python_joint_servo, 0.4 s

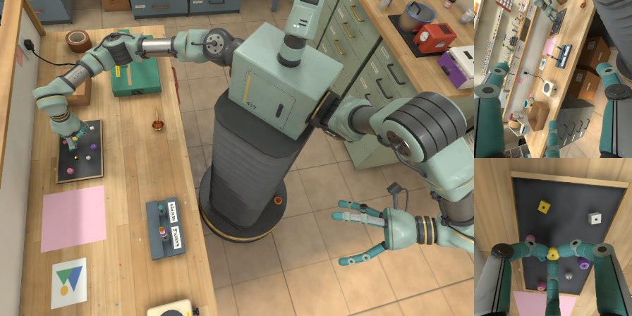R joints 49 65 -48 75 -141 104 38, 484 -553 34, 6 -2 -100, -39 92 -4, 16, tips 0 -16 132, 15 8 132, -13 8 132. L joints 148 12 111 117 7 132 28, 330 350 382, 38 -79 -49, -89 -18 -41, 142, tips 0 82 147, 71 -41 147, -71 -41 147. Torso joints 436. Base. Camera 660 190 1037, -44 -19 -88, -57 81 11
right.servo_j([0.858, 1.132, -0.833, 1.309, -2.455, 1.819, 0.666])
right.gripper.move(0.016)
right.move_thumb(0.000, -0.016, 0.132)
right.move_index(0.015, 0.008, 0.132)
right.move_middle(-0.013, 0.008, 0.132)
left.servo_j([2.580, 0.208, 1.931, 2.048, 0.129, 2.310, 0.497])
left.gripper.move(0.142)
left.move_thumb(0.000, 0.082, 0.147)
left.move_index(0.071, -0.041, 0.147)
left.move_middle(-0.071, -0.041, 0.147)
torso.move(0.436)
base.move(0.000, 0.000, 0.000)

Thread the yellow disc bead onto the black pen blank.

right.servo_j([0.820, 1.172, -0.707, 1.792, -2.532, 1.691, 0.983])
right.gripper.move(0.001)
right.move_thumb(0.000, -0.014, 0.131)
right.move_index(0.011, 0.006, 0.130)
right.move_middle(-0.010, 0.006, 0.130)
left.servo_j([2.577, 0.208, 1.932, 2.046, 0.131, 2.311, 0.498])
